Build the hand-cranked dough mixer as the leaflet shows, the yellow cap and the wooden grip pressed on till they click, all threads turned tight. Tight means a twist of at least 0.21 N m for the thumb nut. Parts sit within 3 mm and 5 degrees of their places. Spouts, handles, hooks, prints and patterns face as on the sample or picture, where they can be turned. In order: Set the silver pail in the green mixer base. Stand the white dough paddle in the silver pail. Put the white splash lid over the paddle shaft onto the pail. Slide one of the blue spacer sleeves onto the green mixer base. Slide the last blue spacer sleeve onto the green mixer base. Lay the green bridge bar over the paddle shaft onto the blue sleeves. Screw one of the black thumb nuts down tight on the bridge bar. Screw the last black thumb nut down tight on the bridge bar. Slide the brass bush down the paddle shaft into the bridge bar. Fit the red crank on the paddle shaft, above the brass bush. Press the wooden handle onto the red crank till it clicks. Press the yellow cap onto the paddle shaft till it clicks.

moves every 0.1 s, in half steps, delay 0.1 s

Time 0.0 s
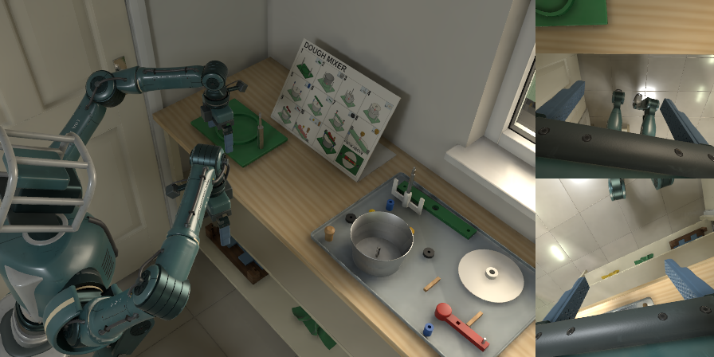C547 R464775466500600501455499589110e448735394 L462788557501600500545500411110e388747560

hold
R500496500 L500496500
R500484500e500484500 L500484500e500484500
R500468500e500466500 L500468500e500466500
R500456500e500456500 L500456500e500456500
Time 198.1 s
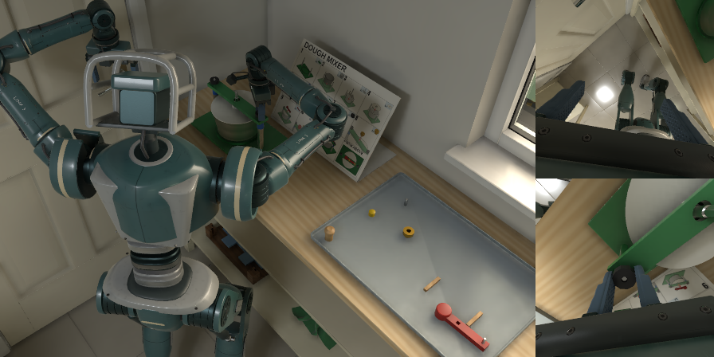C547 R489808604501600500498500600029e537766547 L388760585500600501599500483110e324718547

R502500500502608500500
R502500500502606500500e502496500
R502500500502606500500
R502500502502604500500
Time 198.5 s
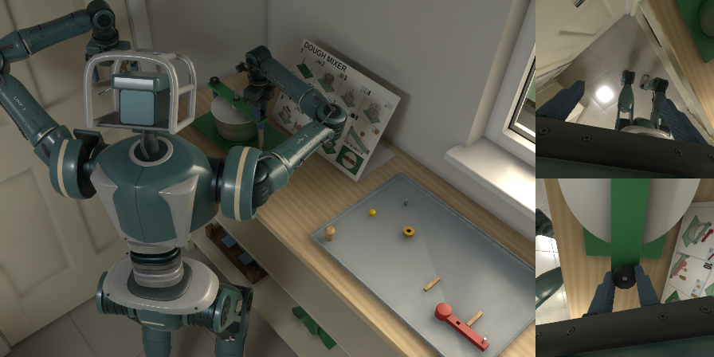C547 R489809603501600500562500578029e537766547 L388760585501600501599500483110e324718547

R502500502502606500500
R502500502502606500500
R502500502502606500500
R502500502502606500500
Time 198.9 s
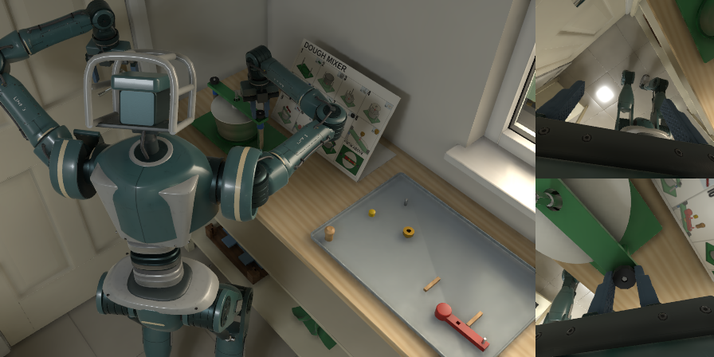C547 R489809603500600499600500503029e537766547 L388760585501600501599500483110e324718547

R502500502502606498500e502494500
R502500502502606498500
R502500502502604500500
R504500502500606500500
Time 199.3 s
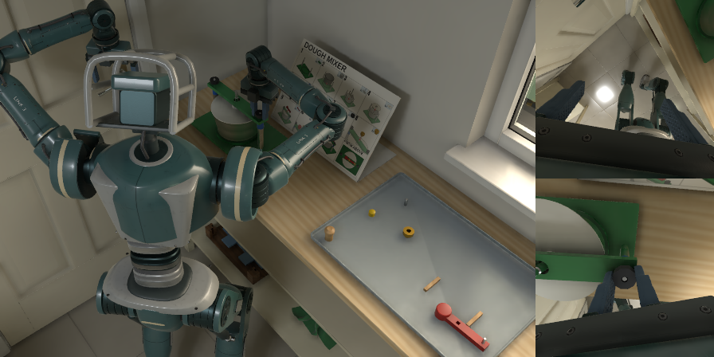C547 R489809603500600499579500439029e537766547 L388760585501600501599500483110e324718547

R504500500500606498500
R504500500500606498500
R504500500500604500500
R504500500500596500500
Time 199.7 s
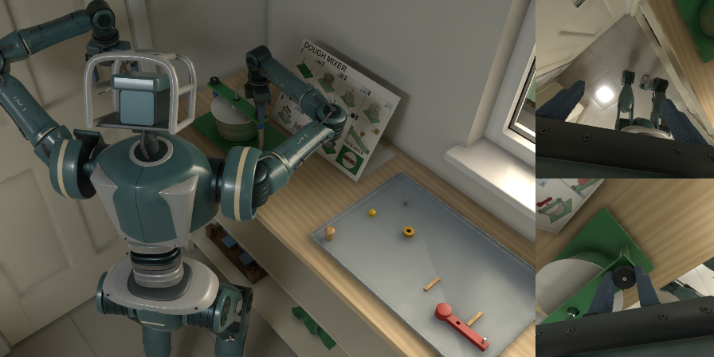C547 R489809604500600499504499400029e537766547 L388760585501600501599500483110e324718547

R504500500500580498500
R504500500500548498500
R504500500500518500500
hold
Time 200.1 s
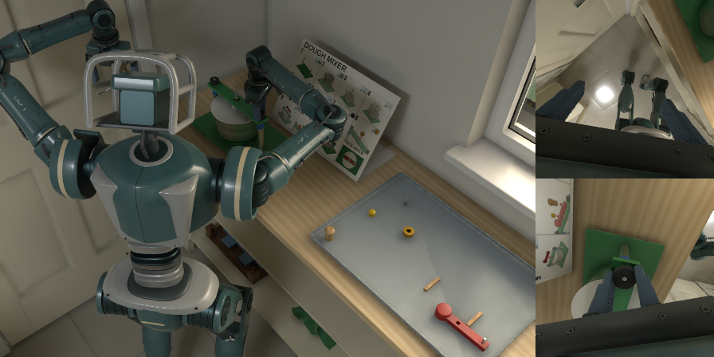C547 R489809604500600500458500409029e537767547 L388760585501600501599500483110e324718547

hold
R500500500
R500500500500500500500
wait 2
R502500500500500500510
hold
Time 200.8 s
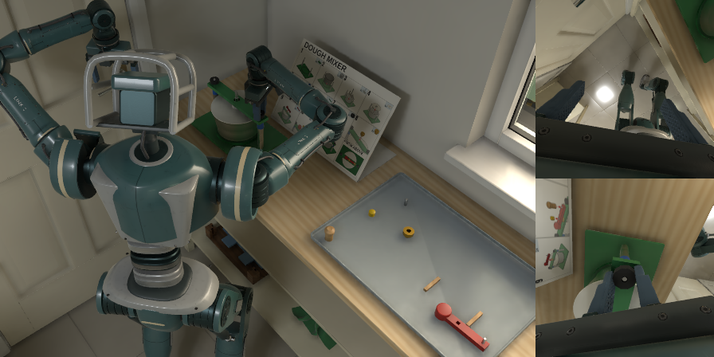C547 R489809604499600500457499410029e537767547 L388760585500600501599500483110e324718547

R500500500
hold
R500500500500486500500
R502500500502456498500
